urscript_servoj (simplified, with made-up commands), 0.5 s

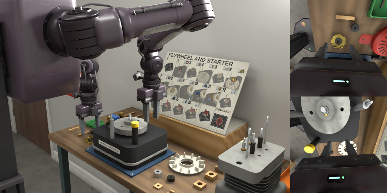R joints 102 26 -118 104 -65 5 77, 446 -96 179, 0 0 -100, 100 -1 0, 43. L joints 82 48 -120 111 -58 -17 58, 370 205 60, 0 0 -100, 100 -1 0, 68. Torso joints 810. Base. Camera -332 -818 598, 68 66 -30, 70 -72 0
right: servoj([1.7831, 0.4525, -2.0578, 1.8119, -1.1429, 0.0914, 1.3415])
right: rq_move(156)
left: servoj([1.4390, 0.8365, -2.0895, 1.9313, -1.0067, -0.2937, 1.0201])
left: rq_move(97)
set_torso([0.810])
set_base([0.000, 0.000, 0.0000])

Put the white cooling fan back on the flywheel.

right: servoj([1.6774, 0.6303, -2.2023, 1.6293, -0.9959, 0.0515, 0.9965])
right: rq_move(101)
left: servoj([1.4361, 0.8357, -2.0910, 1.9284, -1.0033, -0.2952, 1.0179])
set_torso([0.811])
set_base([0.000, 0.000, -0.0003])
